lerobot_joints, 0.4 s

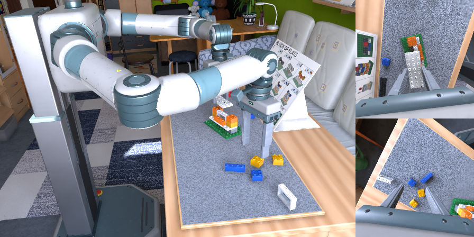R joints 79 61 -77 92 -95 93 6, 614 -466 123, 0 0 -100, -40 92 0, 75. L joints 83 3 -84 85 -97 96 10, 584 -96 122, -1 1 -100, -95 -33 1, 47. Torso joints 711. Base. Camera 359 -1202 630, 4 88 -47, 100 -8 -6
{"right_j1.pos": 79.0, "right_j2.pos": 61.4, "right_j3.pos": -77.1, "right_j4.pos": 91.5, "right_j5.pos": -95.3, "right_j6.pos": 93.2, "right_j7.pos": 5.8, "right_grip.pos": 58, "left_j1.pos": 82.9, "left_j2.pos": 3.3, "left_j3.pos": -83.7, "left_j4.pos": 85.1, "left_j5.pos": -97.4, "left_j6.pos": 95.5, "left_j7.pos": 10.1, "left_grip.pos": 36, "t1.pos": 711.2, "forward.pos": 0.0, "left.pos": 0.0, "turn_left.pos": 0.0}

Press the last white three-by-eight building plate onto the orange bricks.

{"right_j1.pos": 79.4, "right_j2.pos": 61.3, "right_j3.pos": -77.6, "right_j4.pos": 91.6, "right_j5.pos": -95.1, "right_j6.pos": 93.0, "right_j7.pos": 5.9, "right_grip.pos": 58, "left_j1.pos": 81.9, "left_j2.pos": -3.4, "left_j3.pos": -84.7, "left_j4.pos": 77.5, "left_j5.pos": -99.3, "left_j6.pos": 93.3, "left_j7.pos": 13.8, "left_grip.pos": 29, "t1.pos": 711.7, "forward.pos": -0.1, "left.pos": 0.0, "turn_left.pos": 0.0}
